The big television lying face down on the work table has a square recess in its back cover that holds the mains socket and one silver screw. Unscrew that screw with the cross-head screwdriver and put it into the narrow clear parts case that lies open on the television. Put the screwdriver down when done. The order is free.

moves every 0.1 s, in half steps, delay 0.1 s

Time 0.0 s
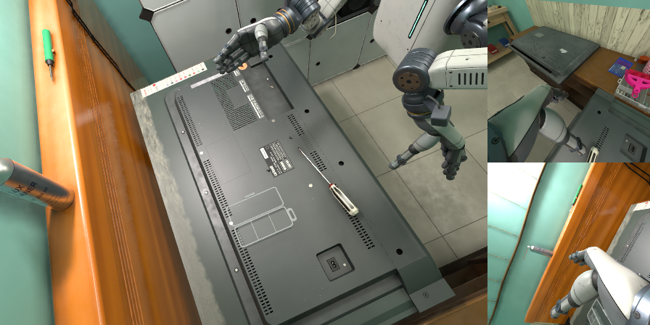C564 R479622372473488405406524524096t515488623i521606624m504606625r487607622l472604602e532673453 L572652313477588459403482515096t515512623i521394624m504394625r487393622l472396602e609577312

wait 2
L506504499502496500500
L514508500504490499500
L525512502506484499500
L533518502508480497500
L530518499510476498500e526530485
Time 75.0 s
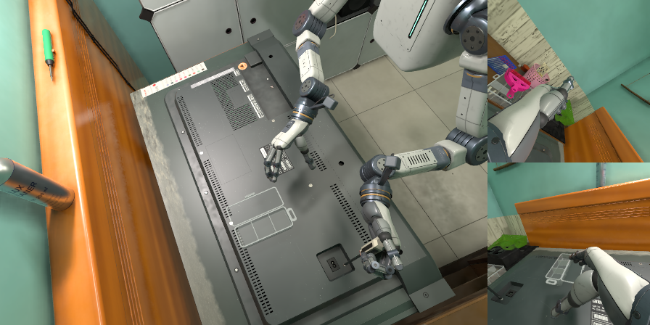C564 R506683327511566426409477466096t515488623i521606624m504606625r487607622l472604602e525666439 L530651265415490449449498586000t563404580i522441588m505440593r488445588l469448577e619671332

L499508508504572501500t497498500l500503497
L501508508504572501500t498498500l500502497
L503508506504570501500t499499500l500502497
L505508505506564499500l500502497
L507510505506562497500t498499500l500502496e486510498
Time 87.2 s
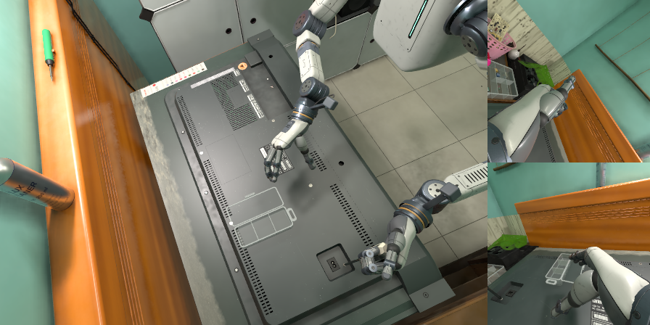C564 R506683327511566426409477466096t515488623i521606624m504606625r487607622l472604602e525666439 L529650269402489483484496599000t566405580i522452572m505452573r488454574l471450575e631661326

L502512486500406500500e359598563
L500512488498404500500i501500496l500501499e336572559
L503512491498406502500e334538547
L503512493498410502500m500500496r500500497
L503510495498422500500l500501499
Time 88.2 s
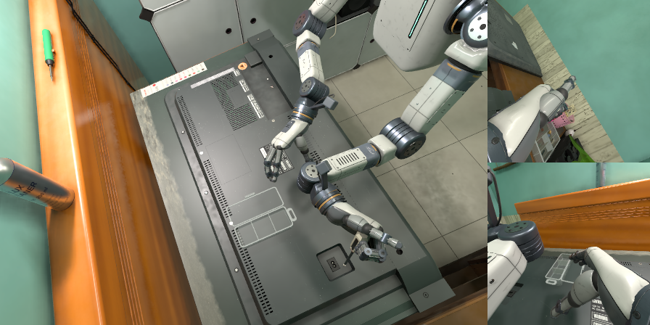C564 R506683327511566426409477466096t515488623i521606624m504606625r487607622l472604602e525666439 L535651261494491401400496507000t567406580i523453572m505453572r488455573l471453574e569667339

Ll500501499
hold
Lr500500497
Li500499500m500499500r500499500l500500499
Li500495508m500497509r500497506l500498501
Li500490515m500491516r500491512l500497502
Li500492512m500491515l499496502
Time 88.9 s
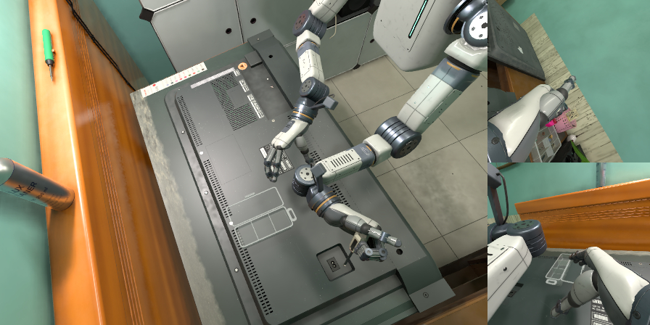C564 R506683327511566426409477466096t515488623i521606624m504606625r487607622l472604602e525666439 L535651262496490401400495505000t567406580i523450577m505451578r488454577l471452575e569667339

Lt497498500i500494508m500494510r500494507
Li500496503m500496505r500497504l500498500
Lt497498500m500496503r500498503l500499500
Lt497498500
Lr500499500
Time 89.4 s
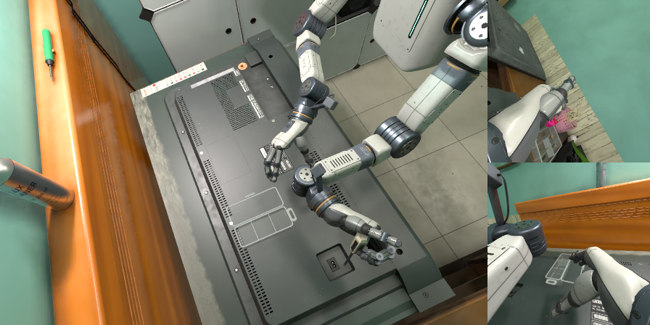C564 R506683327511566426409477466096t515488623i521606624m504606625r487607622l472604602e525666439 L535651262496491401400495504000t565405580i522442588m505442592r488445588l471448577e569667339

Ll500500499
Lt497499500
L500508500498506498500
L498508502498516498500l500501498
L498508502498526500500e547528500
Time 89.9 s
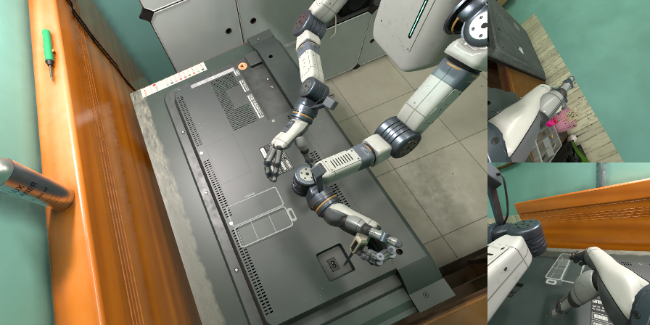C564 R505683327511566426409477466096t515488623i521606624m504606625r487607622l472604602e525666439 L535651262492491401400496508000t564404580i522441588m505440593r488444588l471448577e572669340

L496508503498534500500l499501498e560530498
L496508503500542498500
L496508503500548498500
L496508503500554500500
L497510505500560500500l500501499
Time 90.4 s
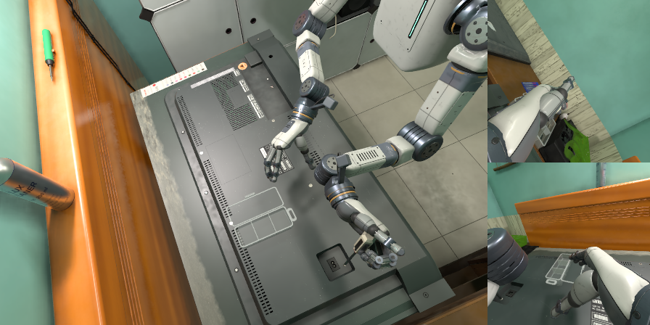C564 R506683327511566426409477466096t515488623i521606624m504606625r487607622l472604602e525666439 L532651263456490411411496544000t564404580i522441588m505440593r488444588l470448576e592676339

L497510507500564500500e620494477
L499510506500566500500e626476466
L499510506502568502500
L499508506502572502500l500502498
L499508506502574502500t499499500
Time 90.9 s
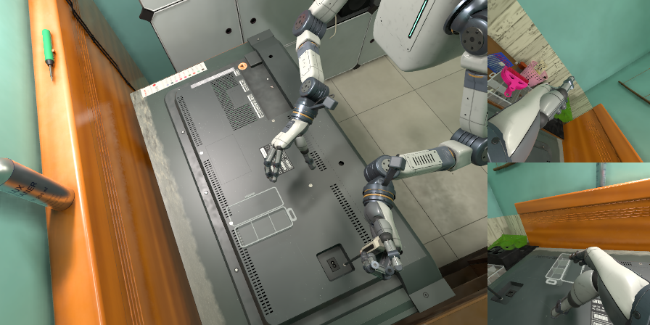C564 R506683327511566426409477466096t515488623i521606624m504606625r487607622l472604602e525666439 L530651266413490452453496588000t564404580i522441588m505440593r488444588l470449576e624668330

L501506508504574499500
L503506508504572499500
L503508506504568499500t498499500l501502497
L507510503506566499500l501502497
L509510503506562499500l501502497
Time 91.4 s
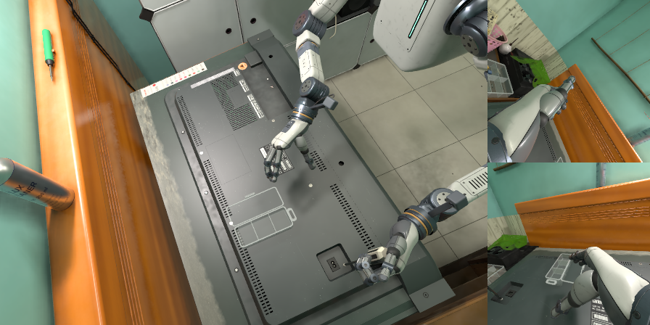C564 R506683327511566426409477466096t515488623i521606624m504606625r487607622l472604602e525666439 L529650271402490517517498598000t565405580i522441588m505440593r488444588l469449577e633659326

L509510503506560497500l500502496
L506510501506556497500l500502496
L508508499504548497500t497498500l499502496e447484461
L508508499504542499500l499502497e443486465
L506508499504534497500l499502496e450482468
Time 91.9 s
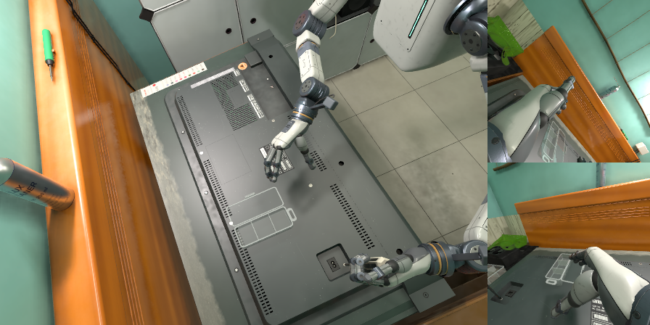C564 R505683327511566426409477466096t515488623i521606624m504606625r487607622l472604602e525666439 L531649274423489563564497577000t564404580i522441588m505440593r488444588l469449576e621656316

L504508497503526495500l500503496
L504508497503516495500l500503496
Ll499503496
Ll497502496
Ll497502496
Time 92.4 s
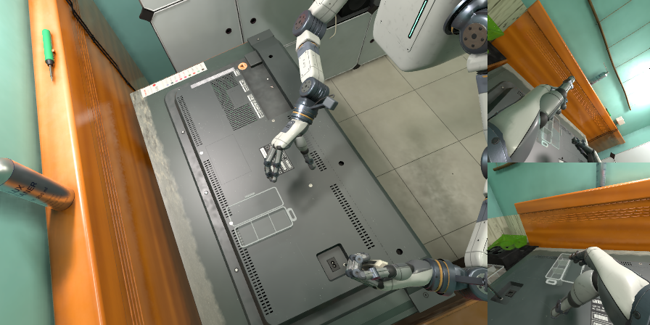C564 R506683327511566426409477466096t515488623i521606624m504606625r487607622l472604602e525666439 L533649275435488575576497565000t564404580i522441588m505440593r488444588l471450576e615653313

Lt499499500i500504493m500504492r500504492l498501497
Lt500500499i500506490m500506488r500506489l499500499
L499510496t499500500i500506490m500507488r500506489l499499500
Lt499500500i500506489m500507488r500506488
Li500505489m500506488r500499500
Li500499500m500499500r500500499
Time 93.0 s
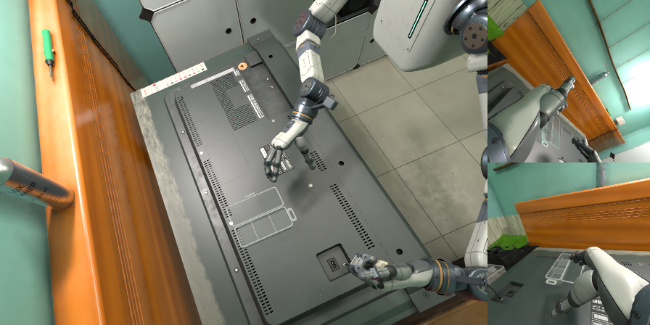C564 R506683327511566426409477466096t515488623i521606624m504606625r487607622l472604602e525666439 L533649275435489575576497565000t565405580i522450574m505450576r488452575l471449577e615653313

Li500500499m500500499r500500499l500501499
Lr500500499
Li500500498m500500498r500501498l500501498
Li500500498m500500498l500501498
hold
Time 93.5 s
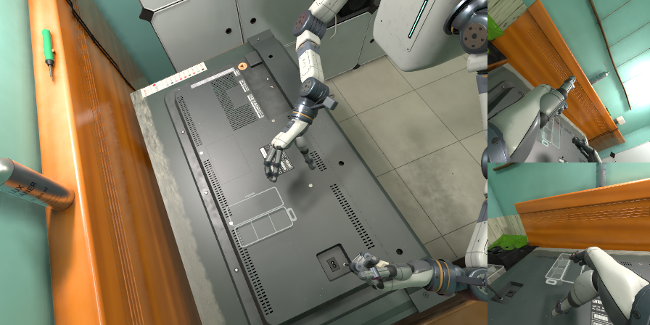C564 R506683327511566426409477466096t515488623i521606624m504606625r487607622l472604602e525666439 L533649275435489575576496565000t566405580i522449574m505450575r488451576l471449576e615653313

Li500501497m500501497r500501497
hold
hold
L497510496500484498500m500501497
L495510495500468498500
L493512495500454498500
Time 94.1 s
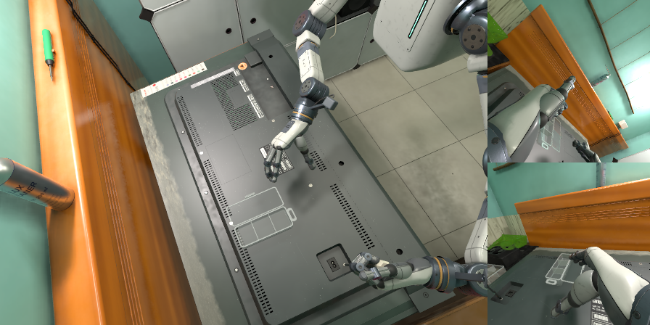C564 R506683327511566426409477466096t515488623i521606624m504606625r487607622l472604602e525666439 L532649274427489568568496573000t566405580i522450573m505451574r488452575l471450576e620656316

L493512493500444498500
L494514491500438498500
L496514489500436498500m500500497r500501497l500501499
L498512488498436500500i500500497
L500510490496440503500m500500496l500501498
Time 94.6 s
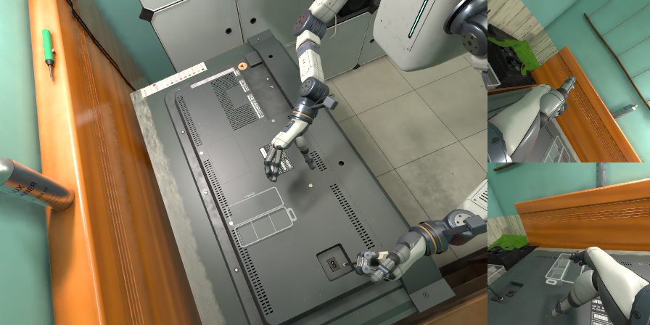C564 R506683327511566426409477466096t515488623i521606624m504606625r487607622l472604602e525666439 L529649272403490521522496598000t566405580i522451573m505452574r488453575l471451576e633660326

L502508489498442502500i500500497r500500497e516476489
L502508487498438502500r500500497e487508498
L504510485496426501500i500500497m500500496r500500497l500501499e443568534
L504510485498412500500i500500497r500500497e396602556
L502510486500406500500i500500497m500500496r500500497l500501499
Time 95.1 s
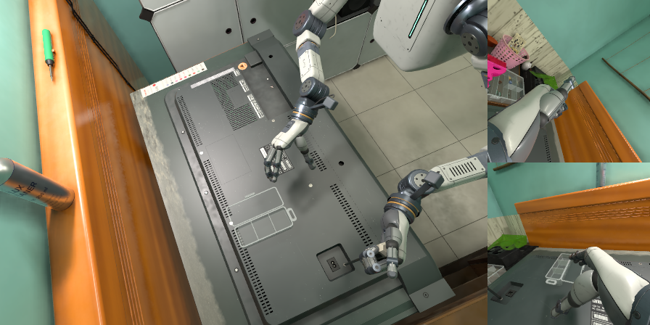C564 R506683327511566426409477466096t515488623i521606624m504606625r487607622l472604602e525666439 L530650267409489460460496592000t566405580i522453572m505454572r488455573l471452575e625667330

L502510487500404500500i501500496r500500497
L503510491498408500500m500499496r500500497l500501498
L503508493498412500500m500499496r500500497
L503508495498420502500i500499496r500500497
L504506497498430502500m500499496r500500497
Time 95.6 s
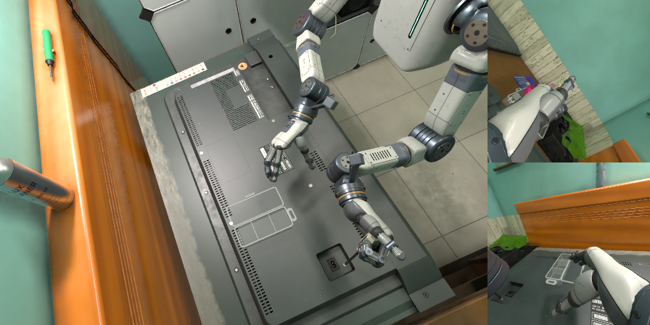C564 R506683327511566426409477466096t515488623i521606624m504606625r487607622l472604602e525666439 L533651262465490407407496536000t566405580i523455571m505456571r489457571l471453573e584675340

L504506499498444502500i500499496r500500497
L504506499498456502500i500499496m500499496
L502506500498472502500r500500497
Li500499496m500499496
L500506502498494502500
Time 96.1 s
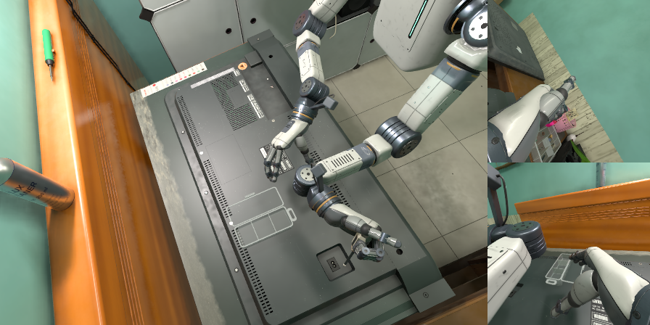C564 R506683327511566426409477466096t515488623i521606624m504606625r487607622l472604602e525666439 L535651261495490401400497505000t566406580i522456570m505457570r489458570l471453573e569667339

Lm500499496r500500497
L500506502i500499496
Lm500499496
Li500498500m500498501r500499501
Li500495508m500493511r500495509l500498501
Li500487517m500487519r499489515l500496502
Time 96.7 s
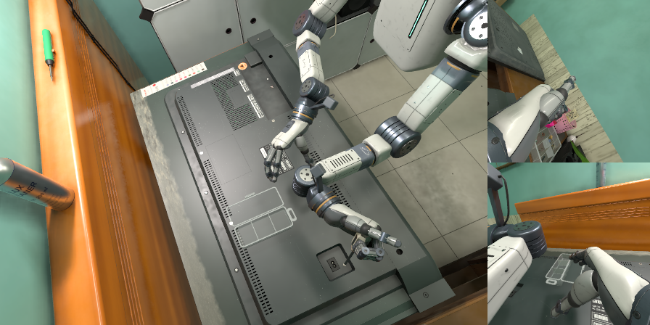C564 R506683327511566426409477466096t515488623i521606624m504606625r487607622l472604602e525666439 L535651261496490401400497505000t566406580i522455573m505456574r489457573l471453574e569667339

Li500488513m500487517
Lt498498500i500491509m500492511r499494508
Lt497498500m500496504r500497504l499497500
Li500498502m500496503r500497503l499498500
Lt497499500r501497502
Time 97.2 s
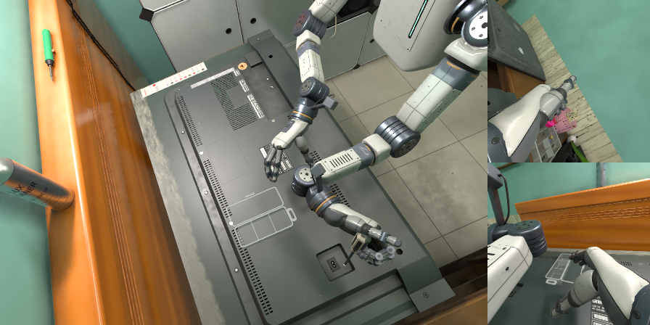C564 R506683327511566426409477466096t515488623i521606624m504606625r487607622l472604602e525666439 L535651262496490401400496504000t566405580i522442588m505442592r488447587l470448577e568667340

Lt497499500
Lt496498500
Ll500501499
L500506502498506500500e515508495
L498506502498516500500
L498508500498528500500
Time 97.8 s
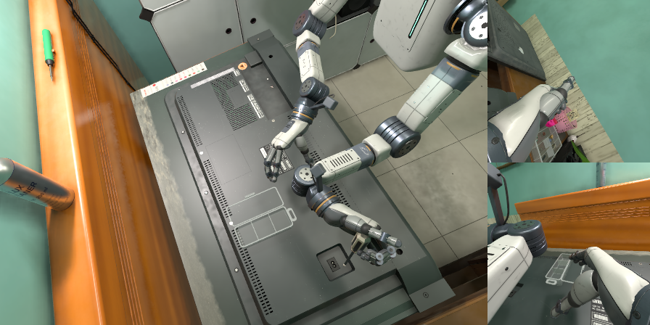C564 R506683327511566426409477466096t515488623i521606624m504606625r487607622l472604602e525666439 L535651262493491401400495508000t564404580i522442588m505440593r489445588l470448577e572669339

L496508501498534500500l500501499
L496508503498542500500
L496508503500548500500l500502498
L497510505500554500500r499500500
L497510505498560500500l501502498e611510483
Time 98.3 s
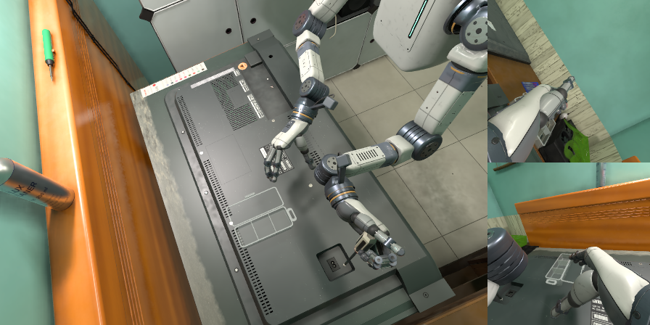C564 R506683327511566426409477466096t515488623i521606624m504606625r487607622l472604602e525666439 L532651263456491411411496544000t564404580i522442588m505440593r489445588l469449577e592676340

L497510505500564500500e621494473
L497508505500568502500e624476468
L499508506502570502500
L499508508502572500500t498499499
L499506508502572502500l500501497
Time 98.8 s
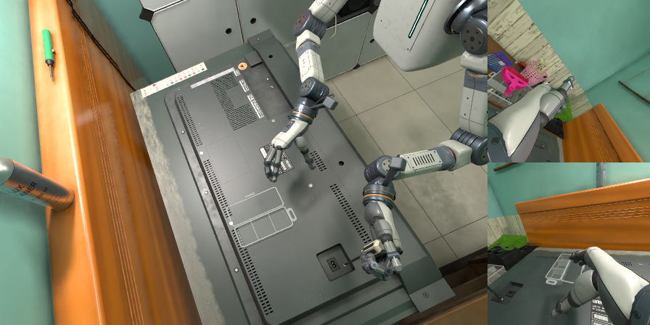C564 R506683327511566426409477466096t515488623i521606624m504606625r487607622l472604602e525666439 L530651266413490452452497588000t563404580i522442588m505440593r488445588l470449577e624668331

L501506508504574501500
L503508508504572499500l500501496
L505508505506570497500
L507510503506566497500l500502497
L509508503506564499500t497498500
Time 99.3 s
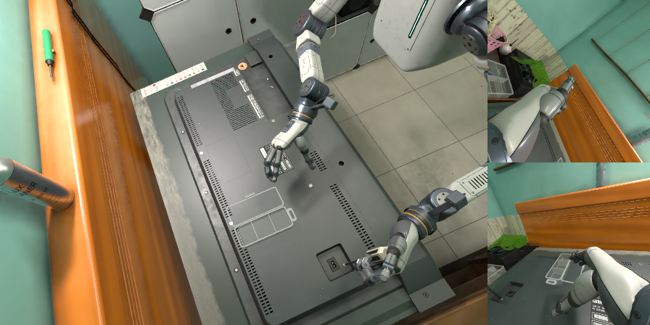C564 R506683327511566426409477466096t515488623i521606624m504606625r487607622l472604602e525666439 L529650270401490511511498599000t564404579i522442588m505440593r488445588l469448576e634659327

L508508501506558497500l500502497
L508508501504554497500t498499501l500502497
L508508501504550497500t499499501l500502496e445488461
L506510499504542497500t499499501l500502496
L504510499503534495500l500503496
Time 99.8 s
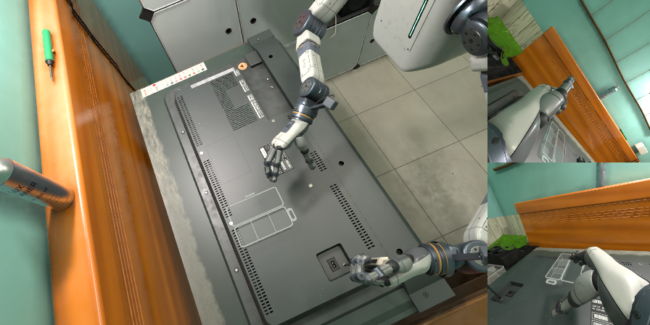C564 R506683327511566426409477466096t515488623i521606624m504606625r487607622l472604602e525666439 L531649274423489563564498577000t565404580i522442588m505440593r488445588l469448576e620656316

L504510499503526495500
L504512497505516495500t493497499l500504497
Lt493497499l498503497
Lt496498499l497503497
L500510498t501501500l497502497
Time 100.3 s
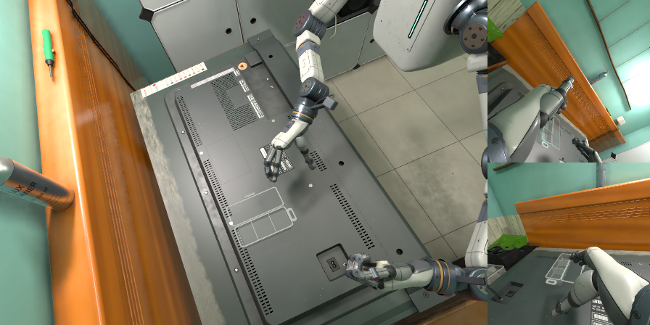C564 R506683327511566426409477466096t515488623i521606624m504606625r487607622l472604602e525666439 L533649275435489575576498566000t561403579i522442588m505440593r488445588l472449576e615653313

Lt503501500l497502497
Lt502501500l497502497
Lt501501500i500505490m500506489r500505489l498501499
Ll499500500
Li500506489m500507488r500506489
Li500505489m500507488r500506488
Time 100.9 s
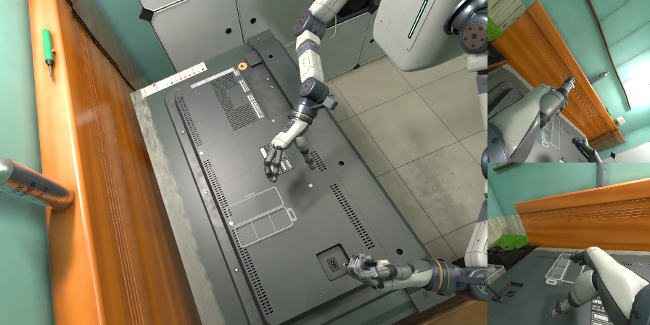C564 R505683327511566426409477466096t515488623i521606624m504606625r487607622l472604602e525666439 L533649275435489575576497565000t565405580i522446579m505445583r488449578l471449577e615653313

Li500505489m500506488r500499500l499500499
Li501500500m500499500r500500499l499501499
Lt499499500i500500499m500500499r500500499l499501499
Lr500500499
Li500500498m500500498r500501498l500501498
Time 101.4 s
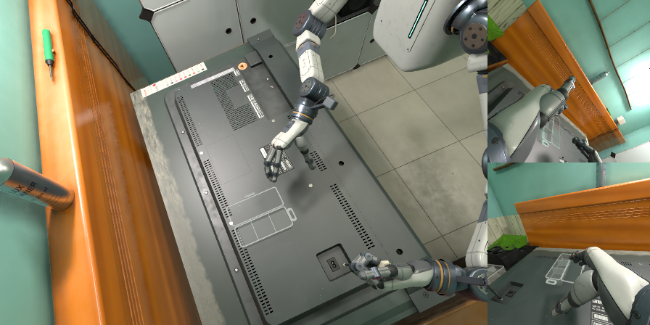C564 R506683327511566426409477466096t515488623i521606624m504606625r487607622l472604602e525666439 L533649275435489575576497565000t566406580i523450573m505450575r488451576l471449576e615653312

Li500500498m500500498
hold
Li500500497m500500497r500501497
hold
hold
L497510496502484498500m500500497
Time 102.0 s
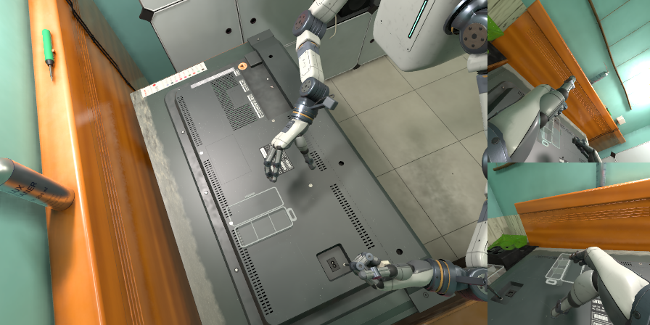C564 R506683327511566426409477466096t515488623i521606624m504606625r487607622l472604602e525666439 L533649275435489575576497565000t566406580i522450571m505450573r488451575l470449576e615653312

L495512495500468498500
L493512495500454498500
L493514493500444500500
L495514493502438500500
L496514490502434500500m500500497
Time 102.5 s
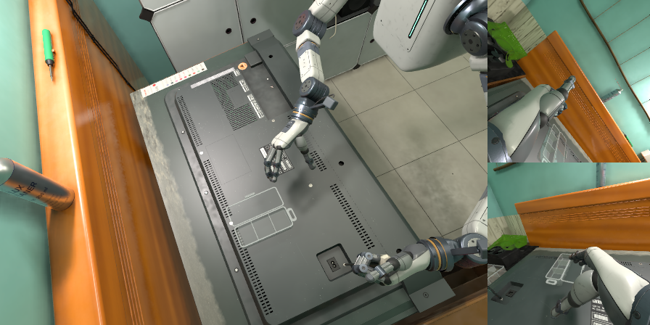C564 R506683327511566426409477466096t515488623i521606624m504606625r487607622l472604602e525666439 L530649273413490547548497588000t566405579i522450571m505450573r488452575l471449575e626659321

L498512488500434500500i500500497l500501499
L500510488498438502500m500500497r500501497e531478501
L500510490499440504500e507488495
L502510487499434504500m500500497l500501499e477526508
L504512485498422502500i500499496e432582542
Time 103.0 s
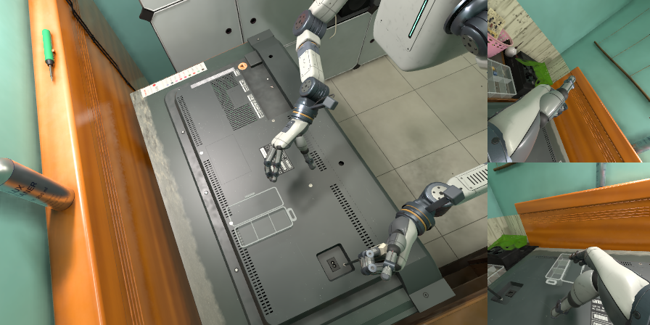C564 R506683327511566426409477466096t515488623i521606624m504606625r487607622l472604602e525666439 L529649269401489488489496599000t566405579i522452571m505451573r488453574l471451575e634657325

L501512484498408502500l500501499e385608562
L500514486500404502500r500501497e349596565
L502512487498404502500m500500497l500501499e333564557
L503512491498408502500i501499496e333530545
L503512493498414502500l500501499e347498528
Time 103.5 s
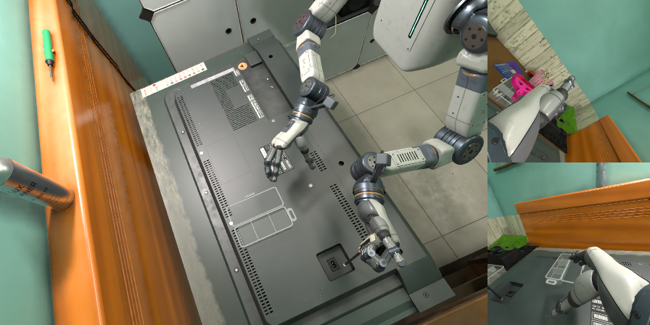C564 R506683327511566426409477466096t515488623i521606624m504606625r487607622l472604602e525666439 L532650263442490419419496558000t566405579i522452571m505452572r488454573l471452574e598676338

L503510495498424500500m500500496
L504510497496434501500i500499496l500501499
L506510497496446503500
L504510499496458503500l500501499
L504510499496474501500
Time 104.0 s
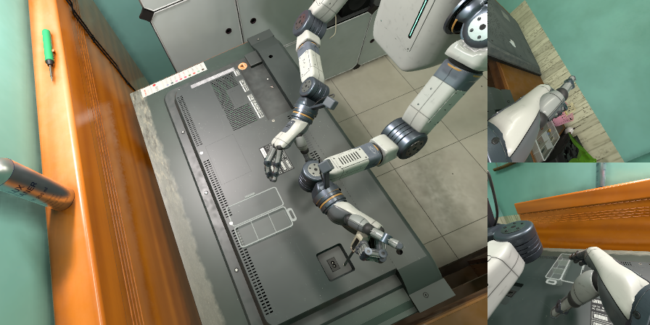C564 R506683327511566426409477466096t515488623i521606624m504606625r487607622l472604602e525666439 L535651262492490401400495508000t567406579i522453571m505452572r488454573l471453573e570668339

Ll500501499
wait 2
Lt498499500i500499498m500500498r500500499l500500499
Li500499504m500498506r500497506l500498501
Li500491511m500493515r500494510
Lt499499501i500492513m500491516r500492512l500498502
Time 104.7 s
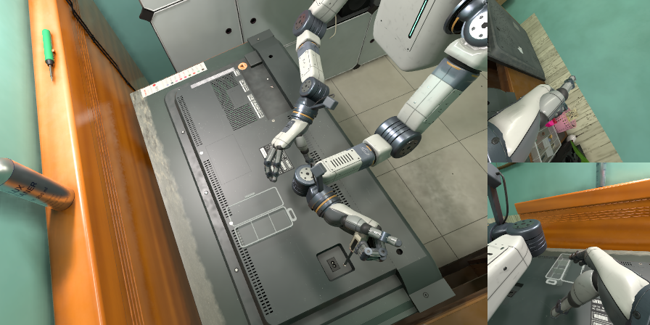C564 R506683327511566426409477466096t515488623i521606624m504606625r487607622l472604602e525666439 L535651262496490401400495505000t567406579i522452574m505452576r488453576l471452574e569667339

Li500493509m500493511r500493509l499498501
Lt497498500i500496506m500497505l499497501
Lt498499500i500497504m500496504
Ll499498499
Lt497499500i500499501
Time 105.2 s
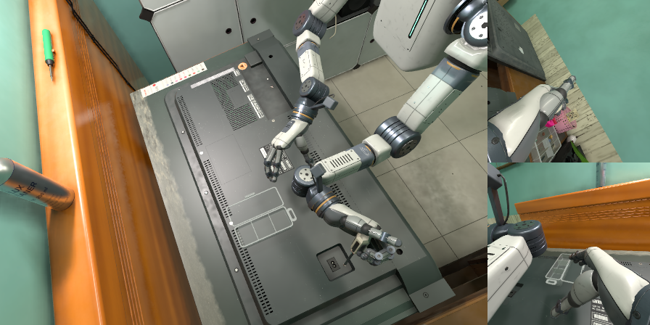C564 R506683327511566426409477466096t515488623i521606624m504606625r487607622l472604602e525666439 L535651262496490401400495504000t567405580i522442588m505442592r488445588l471448577e569667339

Lt495498500l500500498
Lt495498500
hold
Ll499501498
L500506502500504498500
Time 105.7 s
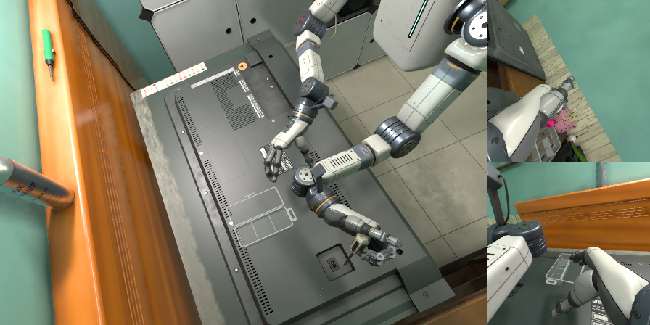C564 R506683327511566426409477466096t515488623i521606624m504606625r487607622l472604602e525666439 L535651262496490401400495504000t563404579i522442589m505440593r488445588l471448577e569667339

L498506502500512498500
L498506502500522498500l500501498
L496506503500532500500
L496506503500540500500e571532500
L496508503500546500500l500501498
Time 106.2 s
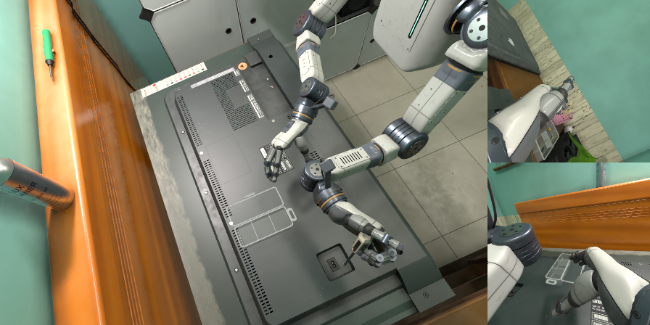C564 R506683327511566426409477466096t515488623i521606624m504606625r487607622l472604602e525666439 L534651262477490403403495524000t563404580i522442589m505440593r488445588l470448576e580673340

L497508505502554500500
L497508507502558500500l500502498
L495508507500562500500
L497510507502566500500e623484471
L497510507502568500500l500502498
